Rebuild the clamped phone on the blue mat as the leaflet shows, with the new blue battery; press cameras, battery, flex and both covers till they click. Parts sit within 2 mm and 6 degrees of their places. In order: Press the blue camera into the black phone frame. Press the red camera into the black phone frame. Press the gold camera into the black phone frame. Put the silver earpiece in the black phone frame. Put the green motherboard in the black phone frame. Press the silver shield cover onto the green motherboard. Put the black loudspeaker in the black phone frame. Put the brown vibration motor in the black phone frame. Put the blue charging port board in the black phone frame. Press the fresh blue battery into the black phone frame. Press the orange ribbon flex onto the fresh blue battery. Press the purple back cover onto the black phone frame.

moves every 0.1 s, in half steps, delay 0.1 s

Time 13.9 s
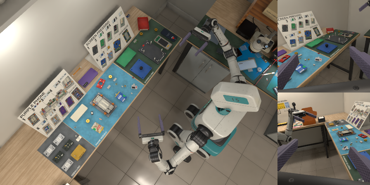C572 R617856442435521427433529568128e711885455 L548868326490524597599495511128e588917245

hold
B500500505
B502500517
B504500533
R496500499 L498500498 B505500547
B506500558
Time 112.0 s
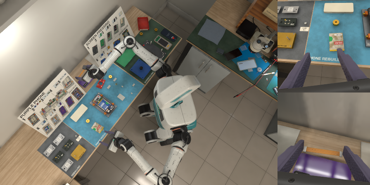C572 R430913413439574528542500591098e516848452 L473905296442577527541500591067e566848225

R606500392500432498500e544500552
R602502390500426498500e542510550
R592504392498422498500e539514543
R581502394498420498500e534512536
R573502395500418498500e525514529
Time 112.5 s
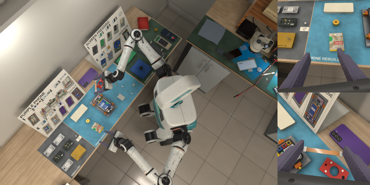C572 R456913384435574483474500597098e527849464 L473905296442577527541500591067e566847225

R566502398500420500500e515510517
R556506408498428500500e504502503
R546510423498438498500
R532514445498454498500
R518516465498470500500
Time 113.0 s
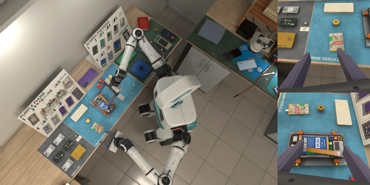C572 R471915362457575449423500564098e527850465 L473905296442577527541500591067e566848225

R509516483
R503514494500496500500
hold
hold
hold
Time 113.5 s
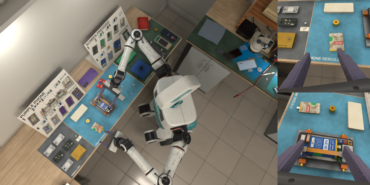C572 R472917359461574446419500559098e526851464 L473905296442577527541500591067e566848225

R500506500
R500512500502500502500
R500512500
R500508500
hold
R500502500500500500510
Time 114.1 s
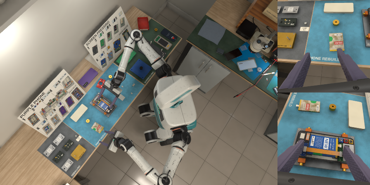C572 R472920360460574447419499559098e525852464 L473905296442577527541500591067e566848225

R500502500500500500506
hold
hold
hold
hold
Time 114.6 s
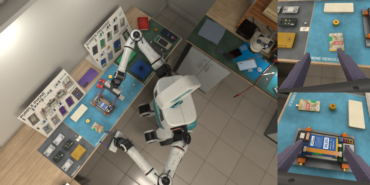C572 R472920360460574447419499559104e525852464 L473905296442577527541500591067e566848225

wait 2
R500494500
R500488500500500500460
R500490500500500500460
R500496500500500500460
R500500500
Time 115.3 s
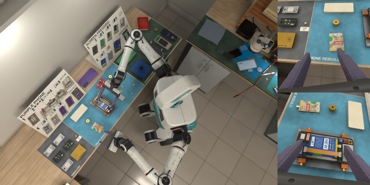C572 R472918360460574447419499559104e526852464 L473905296442577527541500591067e566848225

hold
R500500500498500500460
R500500500500500500460
R500500500500500500460
R500500500500500500475
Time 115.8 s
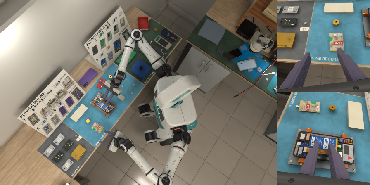C572 R472918360460574446419499559004e526852464 L473905296442577527541500591067e566848225

R500500500
hold
R500504500
R500508500
R500512500
R502514502502500498500
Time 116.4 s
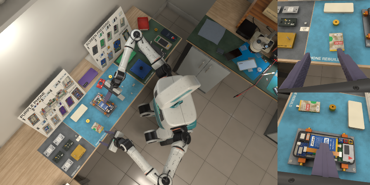C572 R472919360460574446419499559000e525852464 L473905296442577527541500591067e566848225

R503520505503500496500
R505528505503500494500
R505530505
R503526505
R502512502503500496500e498492498
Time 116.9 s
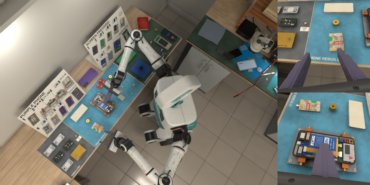C572 R472920360460574446419499559000e525853464 L473905296441577527541500591067e566848225

R500498500502500498500
R500496500500500500500
hold
R500498500
hold
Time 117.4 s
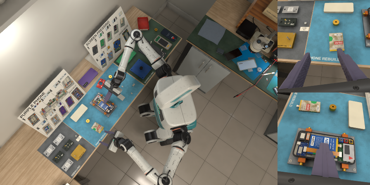C572 R472919360460574446419499558000e526852464 L473905296442577527541500591067e566848225

hold
hold
R500490500
R500482502502500500540
R492478511502500498540
R482478523505500497540
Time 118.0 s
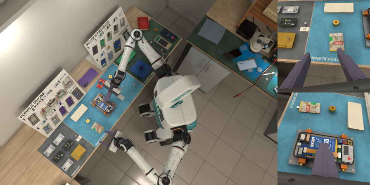C572 R472917360460574446419499558000e527851465 L473905296442577527541500591067e566847225

R466482545509500493540
R455490563512500490540
R444496578514502488540
R438500587518502487540e497494495
R436504590518500487522e488488486
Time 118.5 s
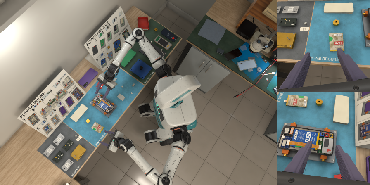C572 R460913376466583455419499559080e528851466 L473905296442577527541500591067e566848225

R436502590518500487500
R435502592518502487500
R436504590518502487500
R441512581518502487500
R449518570516502491500
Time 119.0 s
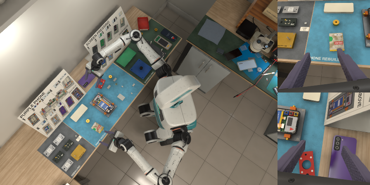C572 R442914401478593469419501559091e521849458 L473905296442577527541500591067e566848225

R463526550511500494500
R476532532509500497500
R487530516
R495522505502502500500
R500512502
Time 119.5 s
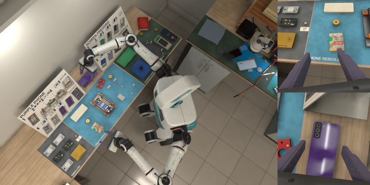C572 R435921411483596476419500559091e516852454 L473905296442577527541500591067e566848225

R500504500
hold
hold
R500516500
R500532500
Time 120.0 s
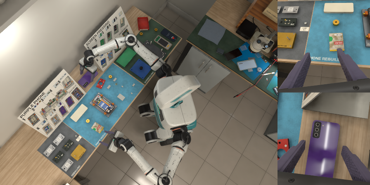C572 R435923411483596477420500560091e516852454 L473905296442577527541500591067e566848225

R500530500
R500518500
R500508500
hold
hold
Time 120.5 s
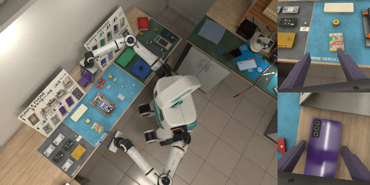C572 R435928411483596477420500560091e516854454 L473905296442577527541500591067e566848225

R500500500500502500474
Re500492498
R500500500500500500500
hold
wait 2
R500478500
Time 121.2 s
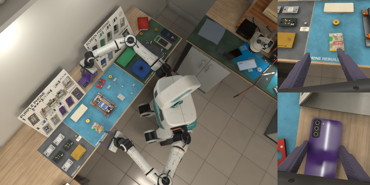C572 R435928411482596477420500560076e516853454 L473905296442577527541500591067e566847225

R502458498
R514446490500506500500
R528448478500514500500
R549458462500526500500
R568472447500538498500
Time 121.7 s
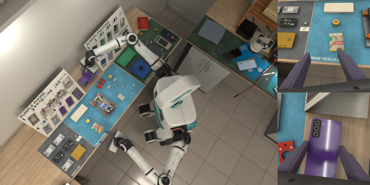C572 R439917407480596478425500566076e520847457 L473905296442577527541500591067e566847225

R579486432500550498500e520484514
R582496425498558500500e508482499
R579500420498562500500e494464475
R573500417498566498500e481450448
R561502419498570498500
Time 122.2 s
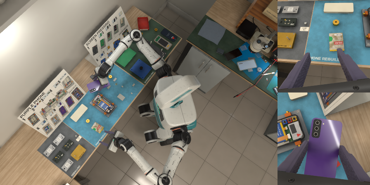C572 R461914388471595491468499595076e521838453 L473905296442577527541500591067e566848225

R546502423498572498500
R527500427498570498500
R514500431500570500500
R500504439500564500500
R490508450498556500500
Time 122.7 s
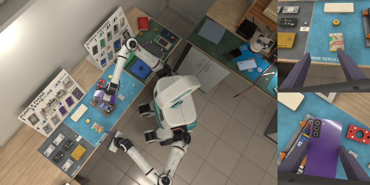C572 R470914368473596511533499594076e512829426 L473905296442577527541500591067e566848225

R486514463498542502500e485500434
R488516476498526502500e490502454
R492514488500512502500
R496512497500504500500
R500508500
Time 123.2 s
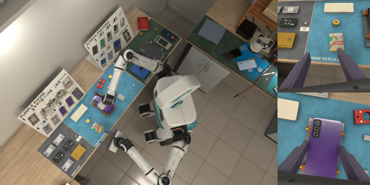C572 R467918360476596518559500581076e509830415 L473905296442577527541500591067e566847225

hold
hold
R500506502
R500510502
R500512500500502500500
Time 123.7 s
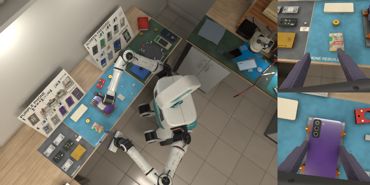C572 R467920360476596517559500581076e509831415 L473905296442577527541500591067e566847225

R500510500
R500508500
R500508500
R502512502
R502516502
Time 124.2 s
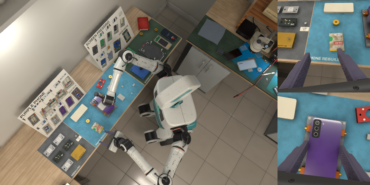C572 R467922360476596517559500580076e508832414 L473905296442577527541500591067e566847225

R503524505500500498500
R505532507501500496500
R505534507
R505530507
R501518504500500498500
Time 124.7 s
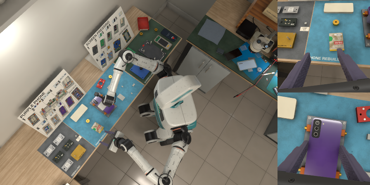C572 R467922360476596517559500581076e508832414 L473905296441577527541500591067e566847225

R500504502500500500510
R500500500500500500505
hold
hold
hold
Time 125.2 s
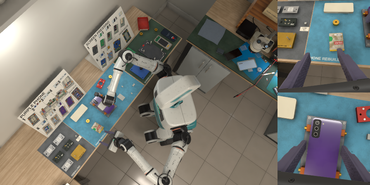C572 R467922360476596518559500580081e508832415 L473905296442577527541500591067e566848225

hold
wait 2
R500488500
R502474500500500500519
R508456503
R517442509
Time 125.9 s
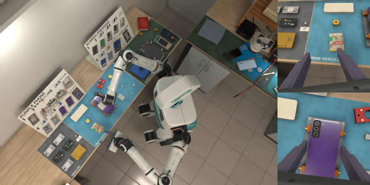C572 R468917361476596517559500580081e510829416 L473905296442577527541500591067e566847225

R530430513
R538426517
R532440514
R522464512
R511484506
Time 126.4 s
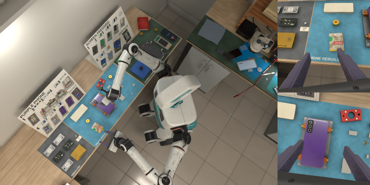C572 R476900364476596517559500581100e516822423 L473905296442577527541500591067e566847225

hold
R500500500
hold
hold
hold
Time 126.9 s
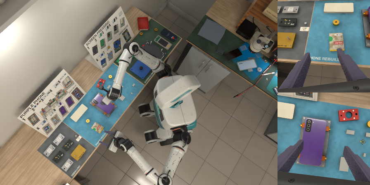C572 R476899365476596517559500581100e516822423 L473905296442577527541500591067e566847225

hold
hold
hold
hold
hold
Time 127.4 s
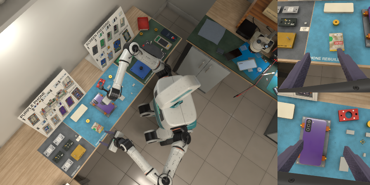C572 R476900365476596518559500580100e516822423 L473905296442577527541500591067e566847225

done
